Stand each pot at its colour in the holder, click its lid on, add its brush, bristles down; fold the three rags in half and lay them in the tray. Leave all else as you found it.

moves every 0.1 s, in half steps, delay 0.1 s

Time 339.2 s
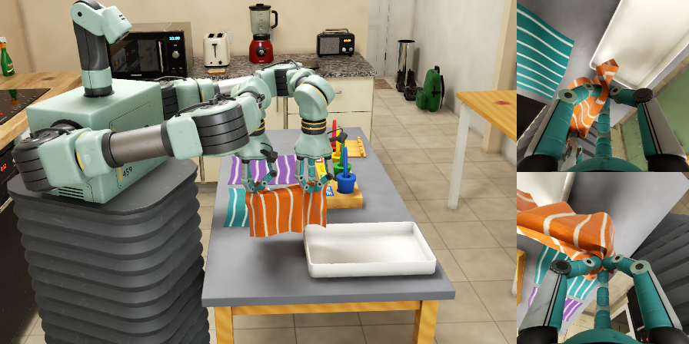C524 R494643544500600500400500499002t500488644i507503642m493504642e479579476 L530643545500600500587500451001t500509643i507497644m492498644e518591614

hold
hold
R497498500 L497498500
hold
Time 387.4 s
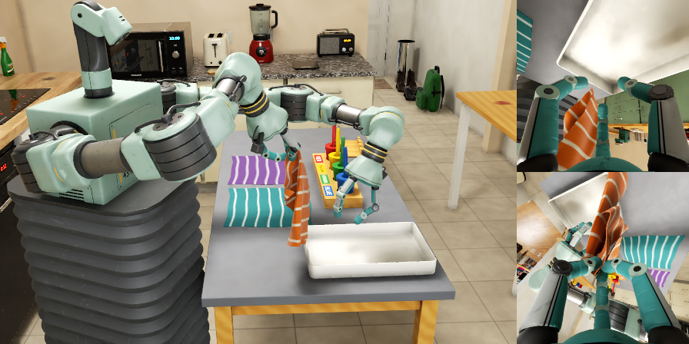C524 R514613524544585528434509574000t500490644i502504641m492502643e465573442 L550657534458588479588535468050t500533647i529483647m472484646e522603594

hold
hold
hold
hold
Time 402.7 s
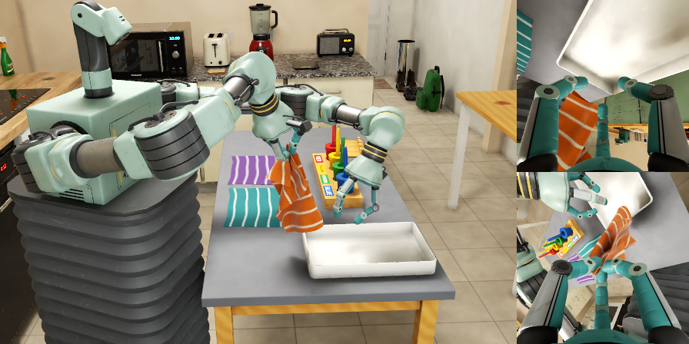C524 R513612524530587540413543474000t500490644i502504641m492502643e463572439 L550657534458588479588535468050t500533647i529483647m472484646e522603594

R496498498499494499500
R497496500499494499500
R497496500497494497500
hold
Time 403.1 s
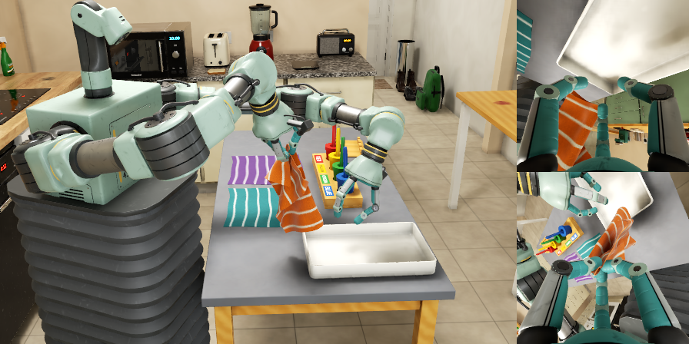C524 R513612524530587540415543470000t500490644i502504641m492502643e463572439 L550657534458588479588535468050t500533647i529483647m472484646e522603594

R496498498497494497500
R496498498499494499500
R496496498499494499500
R497496500499494499500
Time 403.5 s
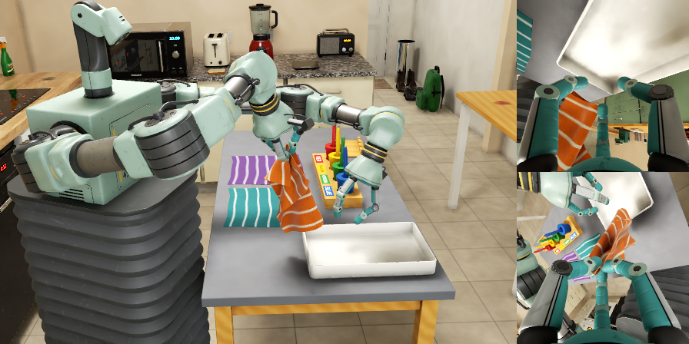C524 R513612524529587540416543467000t500490644i502504641m492502643e463571439 L550657534458588479588535468050t500533647i529483647m472484646e522603594

R497496500499494499500m529485474
R496498501499494499500
R496498498499494499500
R496498498497494497500
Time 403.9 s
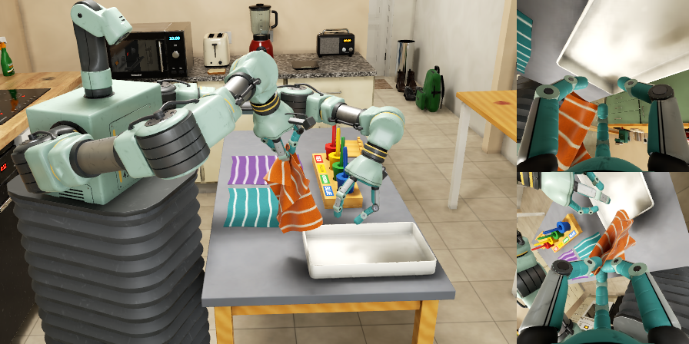C524 R513611524529587540418544463000t500490644i502504641m492502643e463571440 L550657534458588479588535468050t500533647i529483647m472484646e522603594

R496496498497494497500
hold
R497496500499494499500
R497496500499494499500
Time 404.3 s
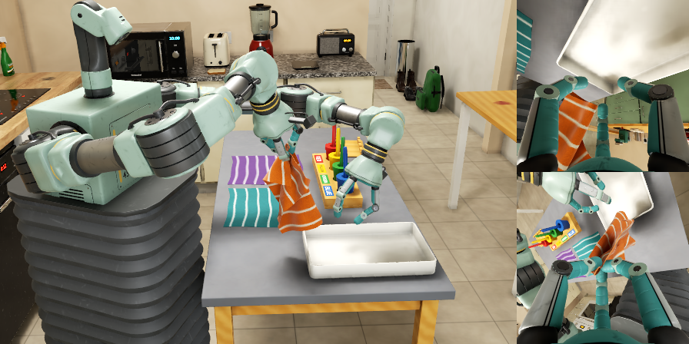C524 R513611524528587540420544460000t500490644i502504641m492502643e463571440 L550657534458588479588535468050t500533647i529483647m472484646e522603594

R497498500499494499500
R496498498499494499500
R496498498499494499500
R496496498499494499500
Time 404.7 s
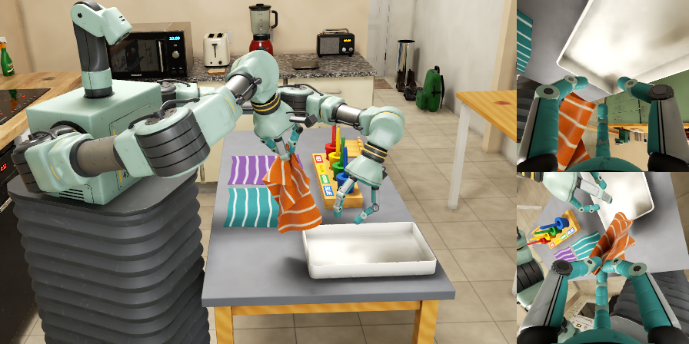C524 R513611524527587540421544457000t500490644i502504641m492502643e463571440 L550657534458588479588535468050t500533647i529483647m472484646e522603594

R496496498499496499500
R496496498499496499500
R497498500499496499500
R497498500499496499500
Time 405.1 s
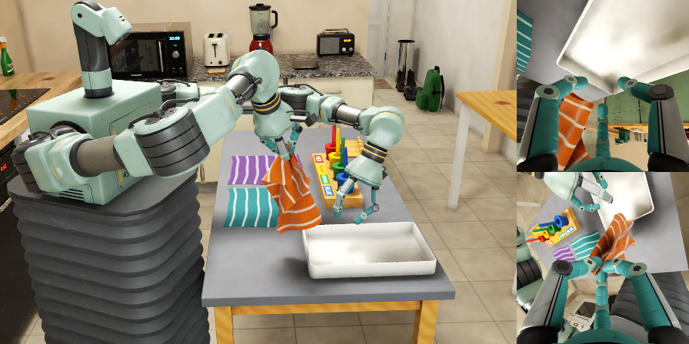C524 R513611524527588540423545455000t500490644i502504641m492502643e463571440 L550657534458588479588535468050t500533647i529483647m472484646e522603594

hold
hold
hold
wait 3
L496492496501502501500t500507500i506497500m494496500
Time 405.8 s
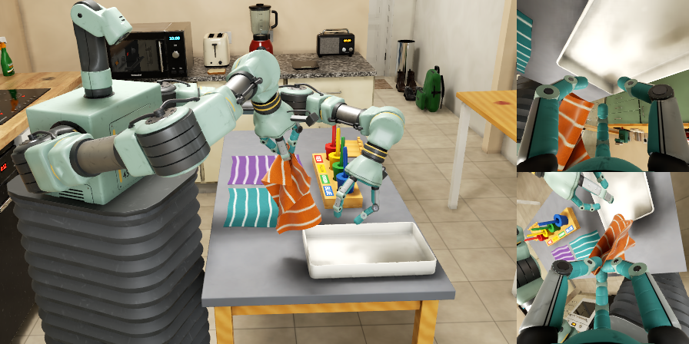C524 R513611524527588540423545454000t500490644i502504641m492502643e463571440 L550657534458588479588535468050t500533647i529483647m472484646e522603594

L495488491501506504500
L492480485503512506500t500505500m495497500
L491476481503518506500
L491472478503520506500
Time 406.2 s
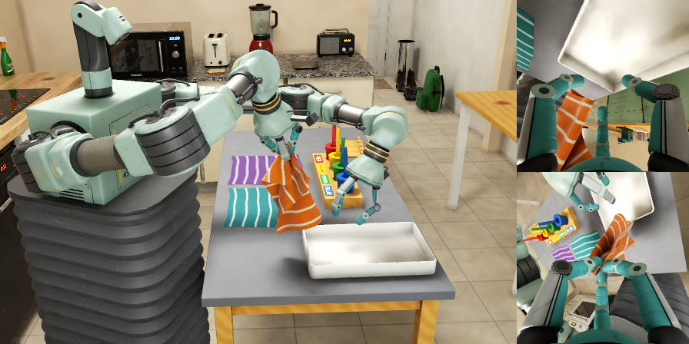C524 R513611524527588540423545454000t500490644i502504641m492502643e463571440 L549655533454587482585538464063t500540647i535480647m466480646e522601589

L490470477504522507500
L488470478504522507500
L488470478504522507500
L487472482504520507500
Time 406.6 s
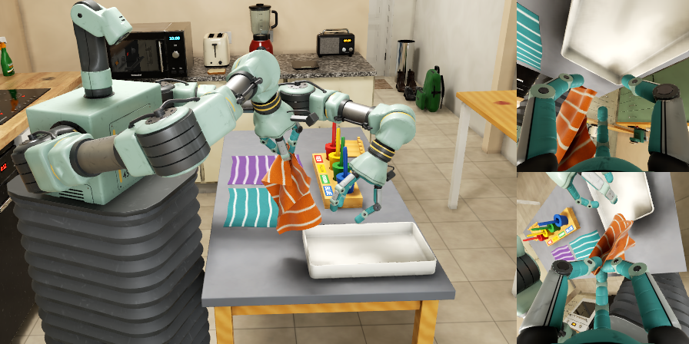C524 R513611524527588540423545454000t500490644i502504641m492502643e463571440 L548650529448585490578542454064t500540647i535480647m466480646e521596577

L484474482505520506500
L477478483505520506500
L467482484505520506500
L454492488505518509500
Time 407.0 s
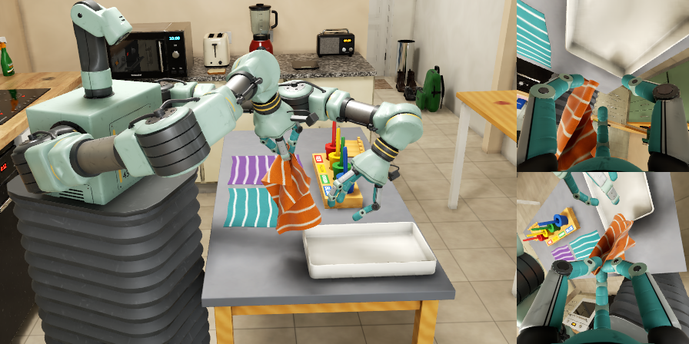C524 R513611524527588540423545454000t500490644i502504641m492502643e463571440 L546646526444583499571546446064t500540647i535480647m466480646e519593566

L444502494505516509500
L441510500505514509500
L442516504504510504500
L450520505503506503500
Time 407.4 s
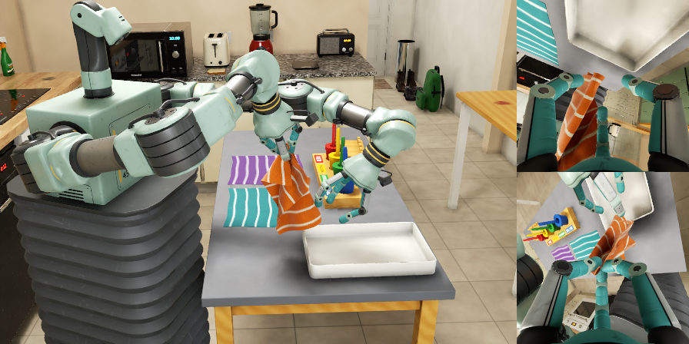C524 R513611524527588540424545454000t500490644i502504641m492502643e463571440 L538648525441580506563551442064t500540647i535480647m466480646e520593570

L456522502
L462522502
L466522504
L470522503
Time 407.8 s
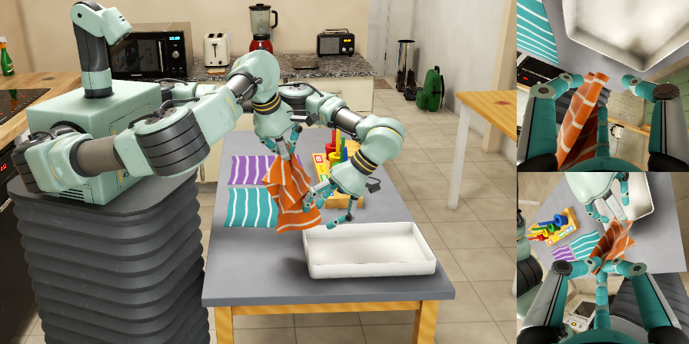C524 R513611524527588540423545454000t500490644i502504641m492502643e463571440 L531652526441580508562552441064t500540647i535480647m466480646e521597576

L473518503
L482510501
L487504501
hold
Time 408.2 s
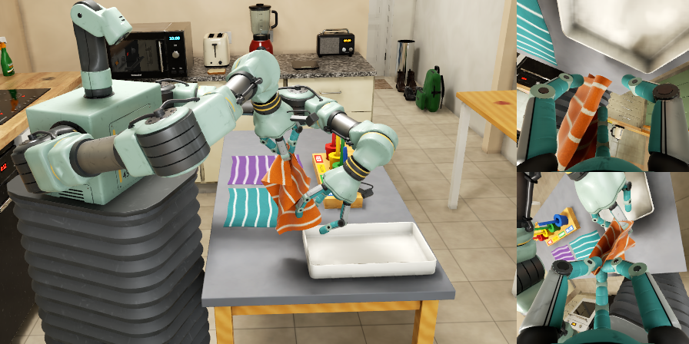C524 R513611524527588540423545454000t500490644i502504641m492502643e463571440 L528654526441580507562552442064t500540647i535480647m466480646e522600579

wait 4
L497498503
hold
hold
L496498501
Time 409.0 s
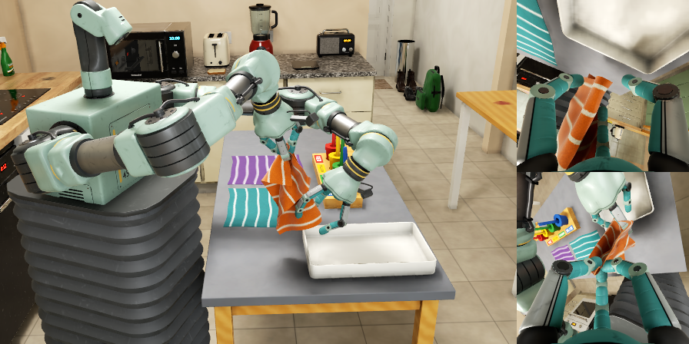C524 R513611524527588540423545454000t500490644i502504641m492502643e463571440 L528655526440580507562552442064t500540647i535480647m466480646e522600579

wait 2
Lt500497499i495502499m504502499
L496498501t500488497i485509496m514509496
Lt500495500i496502500m504502500
L494498503t500490498i488507496m512507497
Lt500503502i504498502m496498502
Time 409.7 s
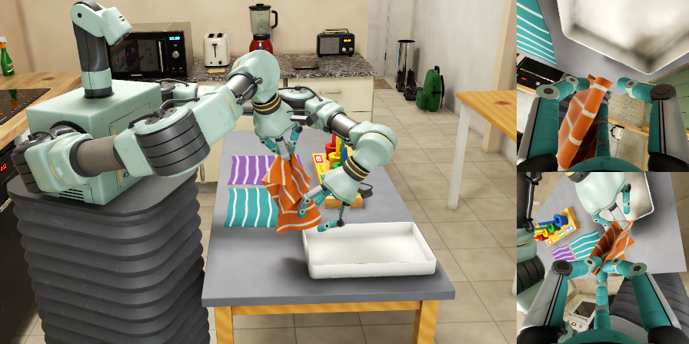C524 R513611524527588540423545454000t500490644i502504641m492502643e463571440 L528655527440580507562552442046t500532645i526485645m474485645e522600579

hold
hold
Lt500499500i500500501m500500501
Lt500494498i493504498m507504498
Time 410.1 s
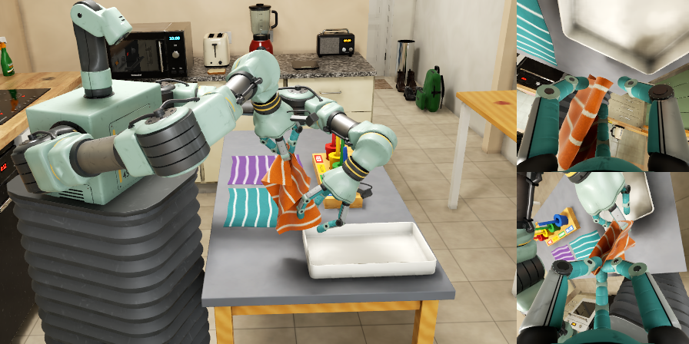C524 R513611524527588540423545454000t500490644i502504641m492502643e463571440 L528655527440580507562552442051t500534647i529484647m471483646e522600580

Lt500496500i497502500m502501500
L497498503t500494499i493504498m507504498
Lt500485495i481511492m518510492
Lt500496499i495503499m504502499
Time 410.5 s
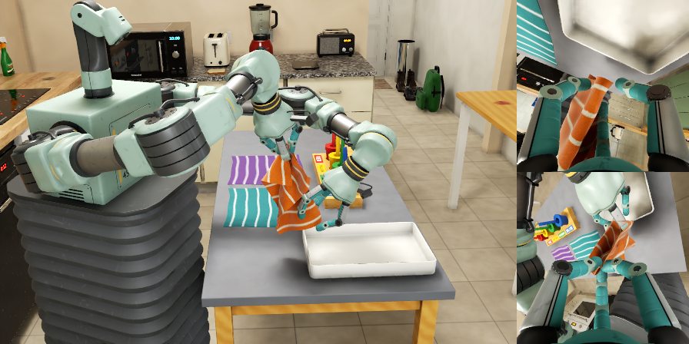C524 R513611524527588540423545454000t500490644i502504641m492502643e463571440 L528655527440580507562552442036t500527646i522488645m478487645e522600580

Lt500505502i507496503m494496503
Lt500506503i510494504m491495505
hold
L497496503t500496499i494503498m505503498
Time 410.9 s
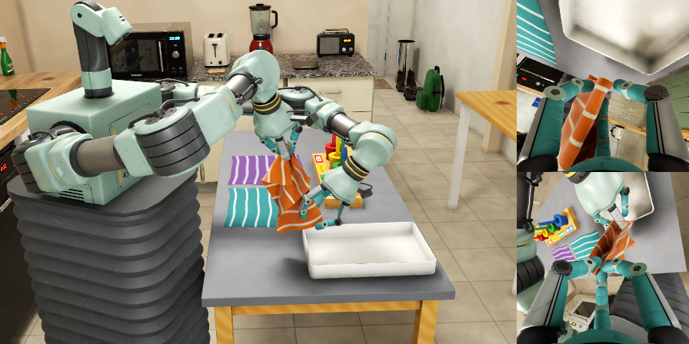C524 R513611524527588540423545454000t500490644i502504641m492502643e463571440 L528655527440580507562552442037t500527646i522487646m477487646e522600580

Lt500484494i478512490m521512490
Lt500498501i499500501m501501501
L496498501t500494498i494504497m507504497
Lt500485493i484509490m517510490
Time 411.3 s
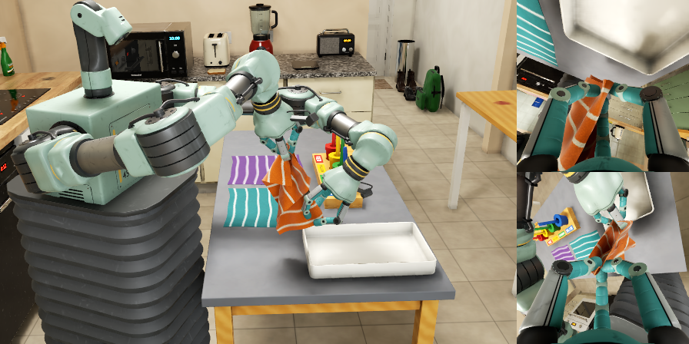C524 R513611524527588540423545454000t500490644i502504641m492502643e463571440 L528655527440580507562552442017t500519645i513492643m487492644e522600580

L496498501t500478488i476514482m525514482
Lt500480489i477513482m524513482
Lt500483490i477512484m522510484
L497498503t500482489i475512482m523510483
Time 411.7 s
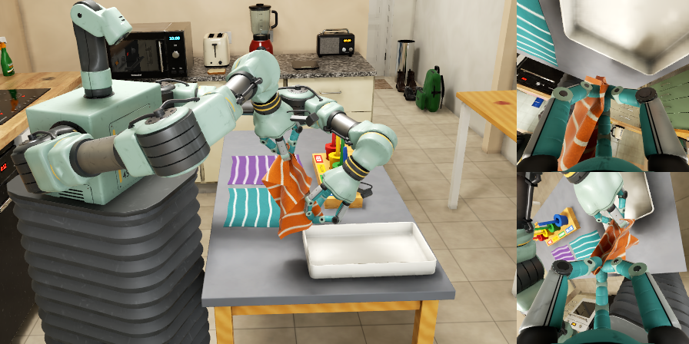C524 R513611524527588540423545454000t500490644i502504641m492502643e463571440 L528655527440580507562552442001t500510642i509497640m493500639e522600580

Lt500481488i474513481m524510482
L496498504t500480487i473514480m524508482
Lm524509481
Li473514479m525509480
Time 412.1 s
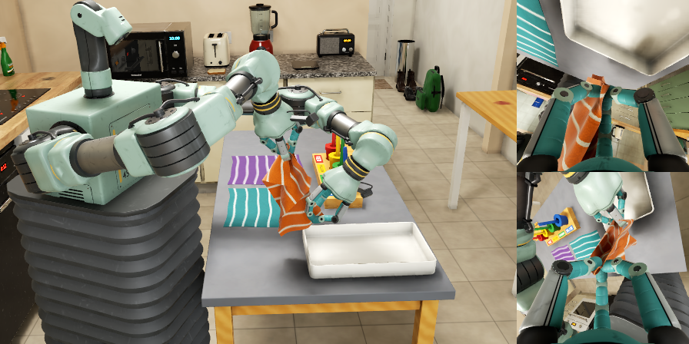C524 R513611524527588540423545454000t500490644i502504641m492502643e463571440 L529655528440580507562552442000t500509642i508497641m494502640e522600581

L497496503t500479486
hold
L497498506i472514478
L497498506
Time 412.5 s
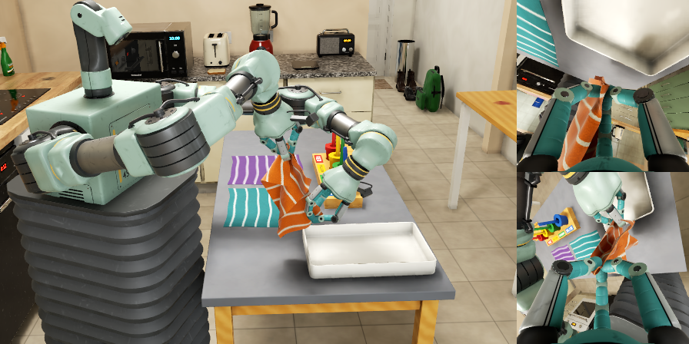C524 R513611524527588540423545454000t500490644i502504641m492502643e463571440 L529655528440580507562552442000t500509643i508497641m494502640e522600581

Li472515478
hold
Lt500478485m526509479
hold
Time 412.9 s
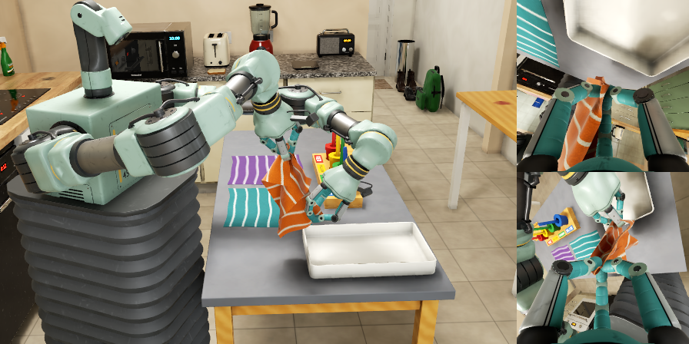C524 R513611524527588540423545454000t500490644i502504641m492502643e463571440 L529655529440580507562552442000t500509643i508497641m494502640e522600582

hold
Lm526510479
hold
hold
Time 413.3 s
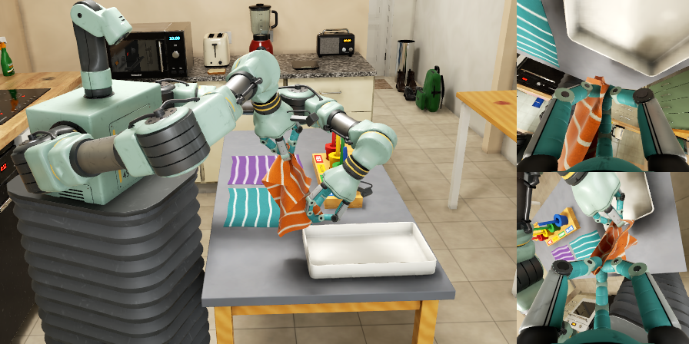C524 R513611524527588540423545454000t500490644i502504641m492502643e463571440 L529655529440580507562552442000t500509643i508497641m494502640e522600582

Li472515477
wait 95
R496500501500504500500 L501496501500500497500
R497502503500508503500 L508494503
R498508504503516506500 L518492505500498492500
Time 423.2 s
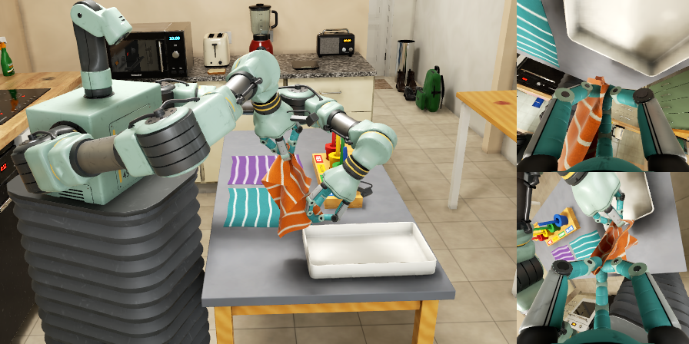C524 R513612524527588540423545454000t500490644i502504641m492502643e463571440 L529655529441580507563551442000t500509643i508497641m493502640e522599581

R503512506504522510500 L526490508499496487500
R502518509504530513500 L538488512499496482500
R505522512505534514500 L547486514498494480500
R504524513506538516500 L553484514498494477500
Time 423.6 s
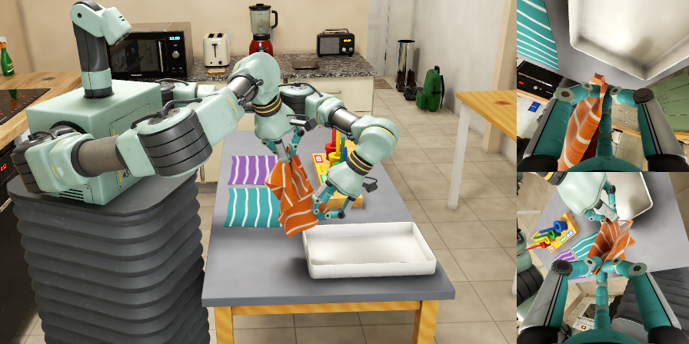C524 R514614525527589538415540466000t500490644i502504641m492502643e465571442 L535654530447585506567547443000t500509643i508497641m494502640e522597582

R505526512506540516500 L554482515497494476500
R505526512505540517500 L554482515498494474500
R506524513505540517500 L553482514500494476500
R509524513506540516500 L553482514500494476500
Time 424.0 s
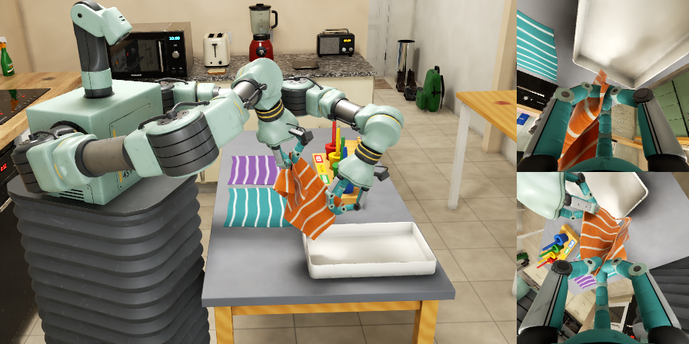C524 R515619527527590534406532488000t500490644i502504641m492502643e468574446 L545651533459591503575536445000t500509643i508497641m494502640e522593584

R509524513506542516500 L552482515498494477500
R511528515508540517500 L547484516498496474500
R515528516508540517500 L543482515499496472500
R516530518509540519500 L539482513500496470500
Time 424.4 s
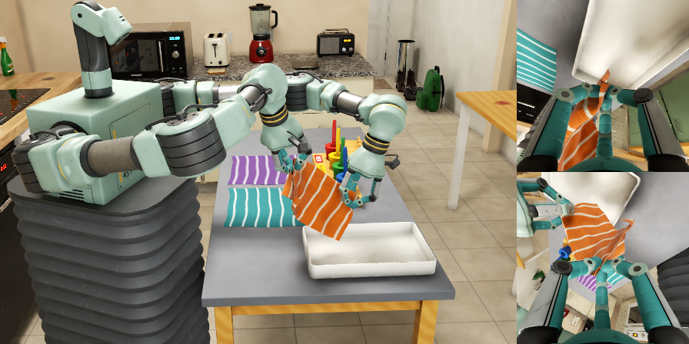C524 R517624530525591532403522513000t500490644i502504641m492502643e470577450 L555649535472596501581525447000t500509643i508497641m493502641e522591586

R517528519510540518500 L539482513500496470500
R520530519510540518500 L539482513499496472500
R520528519509540516500 L539482513499496472500m527510478
R522528521509540516500 L538482512499496472500
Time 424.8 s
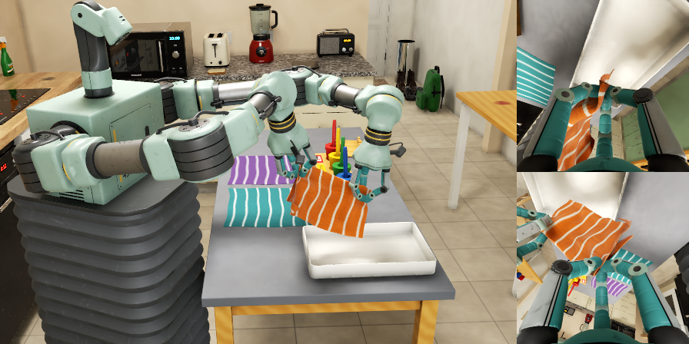C524 R521629533523592531407511536000t500490644i502504641m492502643e473581454 L563647538488599500585510449000t500509643i508497641m493502641e522589591

R522526521510538518500 L538484515500496470500
R524526521510538518500 L539484516500498473500
R527524521512538519500 L539486516501498475500
R529524523512538519500 L543486518501498477500
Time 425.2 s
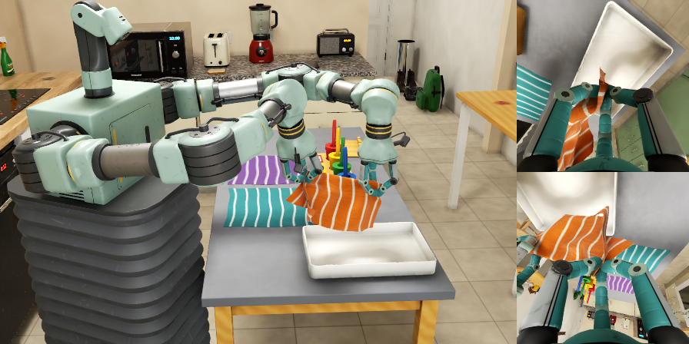C524 R525634537520593532417499556000t500490644i502504641m492502643e476586460 L570644540505600500587496451000t500509643i508497641m493502641e521588594

R533524524512538519500 L543488518500500479500
R534522526512538519500 L543490518501500480500
R534520526512538519500 L542492519499500482500
R530518524512534516500 L537492517501500483500
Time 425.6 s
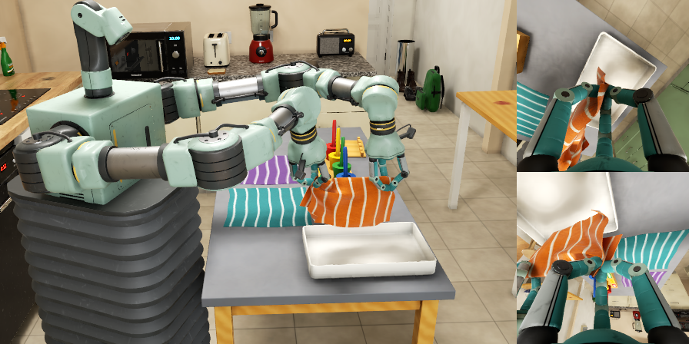C524 R531639541517593534433485573000t500490644i501504641m492501643e479590467 L579643543517599500586486451000t500509643i508497642m493502641e521588596

R526516520511528515500 L533492516499500484500
R521510514508522509500 L524492511501500489500
R514506509505514506500 L515494508500500492500
R507502505503508503500
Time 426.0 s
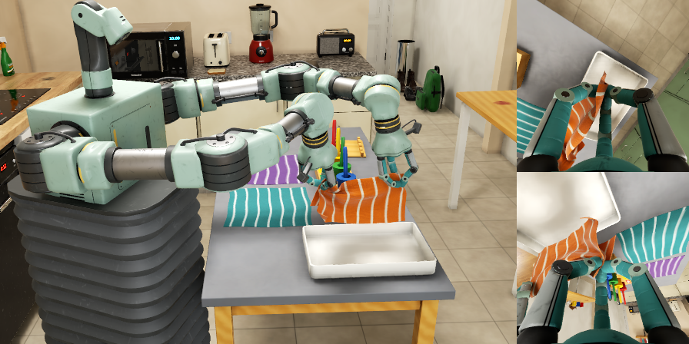C524 R536642545514592537447476581000t500490644i501504641m492501643e480593471 L585642546524597500585479451000t500509643i508497642m493502641e521588597

R501498501501504501500
hold
hold
hold
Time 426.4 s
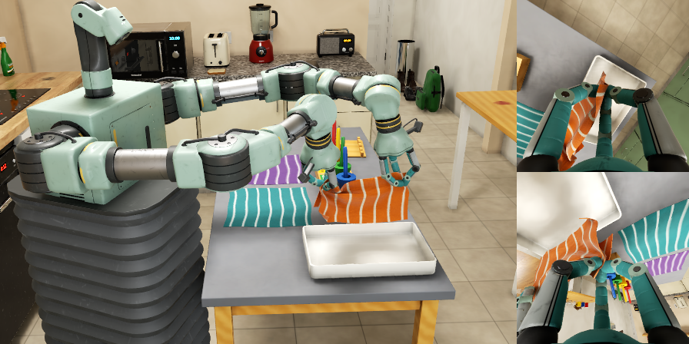C524 R537642545514592537450474583000t500490644i501504641m492501643e480594472 L586642546526597500584478451000t500509643i508497642m494502641e521589597

hold
R496498498 L496496498
L497496497
hold
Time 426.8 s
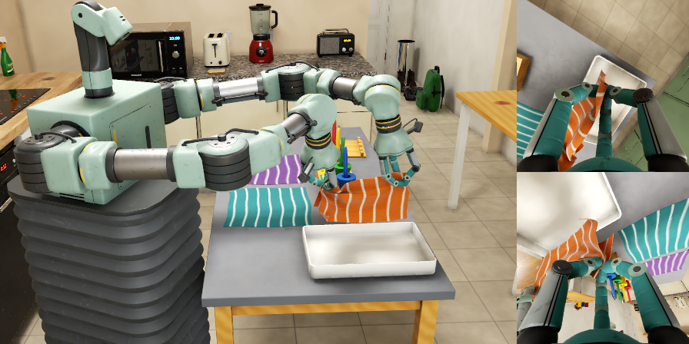C524 R537642546514592537450474583000t500490644i501504641m492501643e480594472 L586642546526597500584478451000t500509643i508497642m494502641e521589597

hold
L496496498
hold
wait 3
R495498510503500500500 L497498508
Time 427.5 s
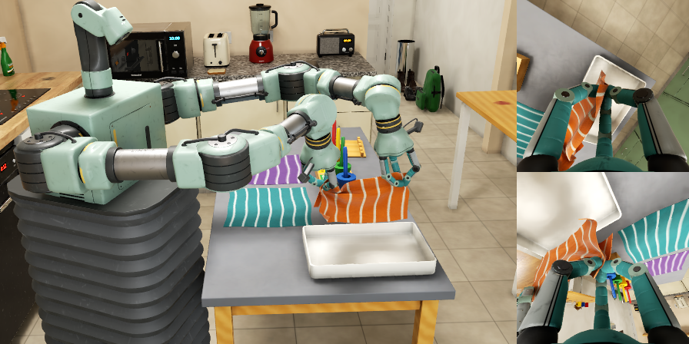C524 R537642545514592537450474583000t500490644i501504641m492501643e480594472 L586642546526597500584478451000t500509643i508497642m494502641e521588597

R495498521507500499500 L495498518501500499500
R494500544514500498500 L495500537504500499500
R493502561520502498500 L495500551506500500500
R492506575527502497500 L495504563506500500500
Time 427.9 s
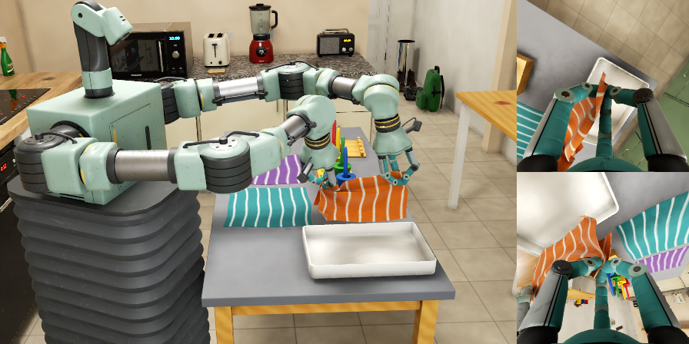C524 R537642552515589543450469581000t500490644i501504641m492501643e481597474 L586642551526597502584478451000t500509643i508497642m494502641e521588601

R492514577529502496500 L494512565506500500500
R493532561523502495500 L495530554506500500500
R493550536 L494548532
R494560505504500499500 L497560506
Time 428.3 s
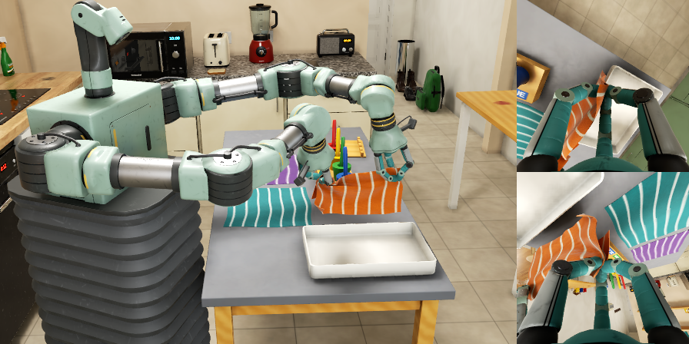C524 R536647563517582554450460577000t500490644i501504641m492502643e481606477 L585647561526597505584480450000t500509643i508497642m494502641e520591608

R497560481497500500500 L497560484500500500500
R498554462491498502500 L497554467497500500500
R498546450486498502500 L498546459496500498500
R498540445483498502500 L497540455496500498500
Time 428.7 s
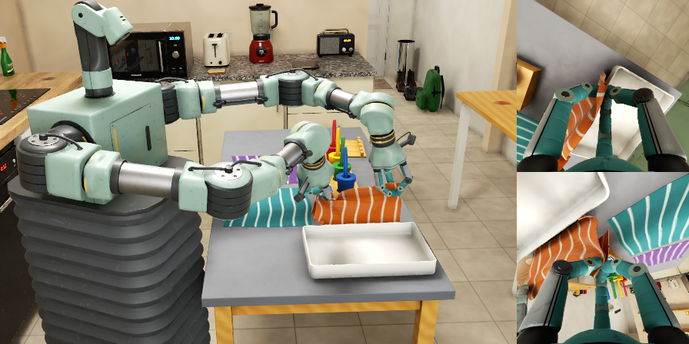C524 R536657559516584551450462578000t500490644i501504641m492502643e480611475 L586657557526597504584480450000t500509643i508497642m494502641e520596605

R497538443481498503500 L497538455496500498500
R497536443481498503500 L497536452494500500500
R497534440481500503500 L497536449494500500500
R497532440479500503500 L497532449494500500500
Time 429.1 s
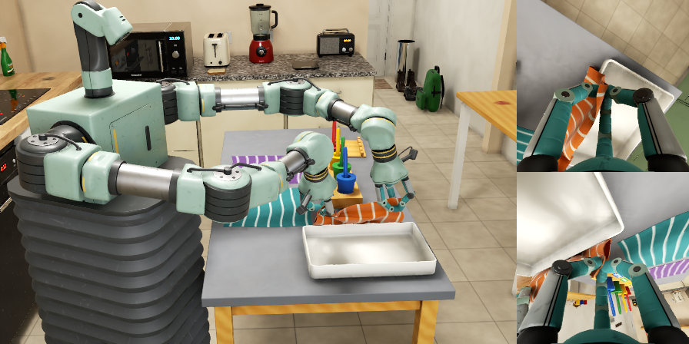C524 R536664549514590542450470581000t500490644i501504641m492502643e480610472 L586664549526597501584478451000t500509643i508497642m494502641e521601599

R497528440477500505500 L497530446496500498500
R497526443477498505500 L497528446496500498500
R497526443477498505500 L497528446496500498500
R497526443477498505500 L497526446
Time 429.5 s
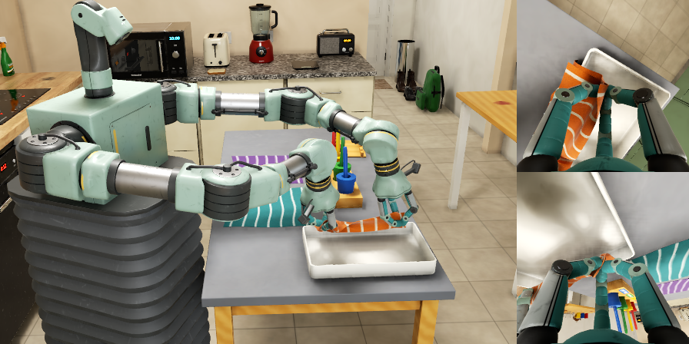C524 R536670539511595530450479584000t500490644i501504641m492502643e480608471 L586670540526597499584477451000t500509643i508497642m493502641e522605592

R497524443476498503500 L497524446496500498500
R498522448477498505500 L497522449
R498522450480500505500 L497520455
R496518457484500503500 L496518457
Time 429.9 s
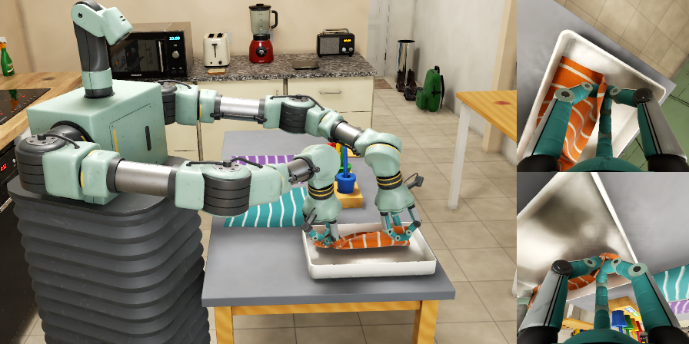C524 R537674529509598518449489585000t500490644i501504641m492502643e480606471 L586674531526596497584476452000t500509643i508497642m493502641e521608584

R498516459486500502500 L496518460
R496516460486500502500 L496516460
R498516462487500504500 L496514460
R497514464487500504500 L497512464
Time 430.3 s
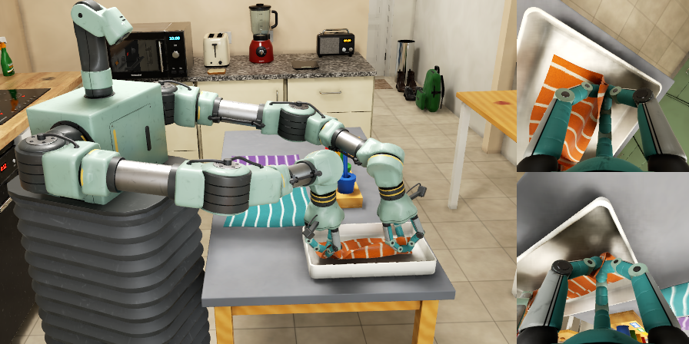C524 R537678522507599510449495586000t500490644i501504641m492502643e480606471 L586678524526596497584476452000t500509643i508497642m493502641e520611576

R497510470490500504500 L496510471
R497504481 L495506483
R496502490 L495502491
hold
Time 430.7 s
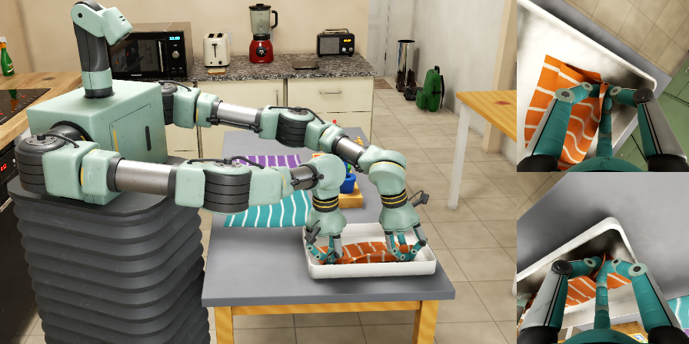C524 R537679518505600505449498586000t500490644i501504641m492502643e480606471 L586680520526596497584476452000t500509643i508497642m493502641e519612571

R496498498
hold
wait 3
R496498496t500522486i480485481m527487478 L496498496t500481487i475514480m523509482
R495500491t500510494i493492493m515494490 L498500491t500493495i488506493m510502494
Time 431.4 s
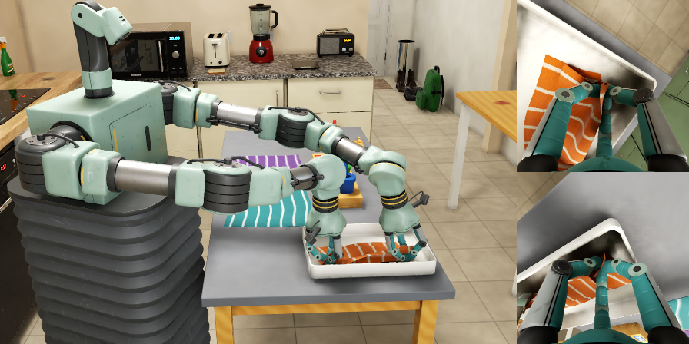C524 R537680518505600505450498586000t500490644i501504641m492502643e480606471 L586680520526596497584476452000t500509643i508497642m493502641e519612570

R493500490t500497501i509502503m498504501 L496500487t500507502i505496503m493493504
R493498490t500492503i515505506m492507504 L496498487500500500500t500512504i511492505m487489506
R495494494t500491503i516506506m491508504 L495496488t500513504i512492505m486487506
R494492497i515506505 L495494491t500508502i511493503m491491503
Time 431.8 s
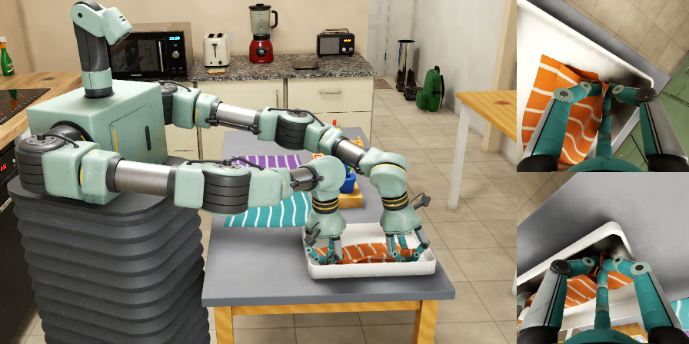C524 R536680517505600505450498586011t500484646i510507644m488506645e480606470 L587680518526596497584476452017t500518646i514492645m486494645e518612567

R493492498t500498500i512505503m497502500 L495494491t500502500i508495502
R492490497i510504503 L495496491
R493488493 L493496490
R493486490i506503502 L493494490m497499502
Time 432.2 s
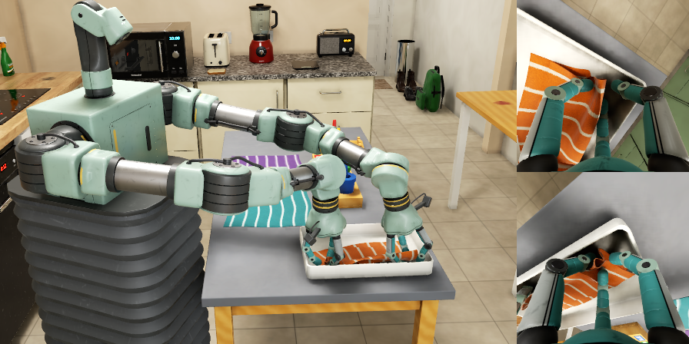C524 R536679517505600505449498586024t500481646i519510647m483510646e480605469 L587680517526596497584476452031t500523647i522487647m482489646e518612564

R494486487i504502501 L494492487i500500501
R492488485 L494490487i499501501
R494486487i502501500 L494486487i498502500
R494482487i501500500 L492480488i497502499
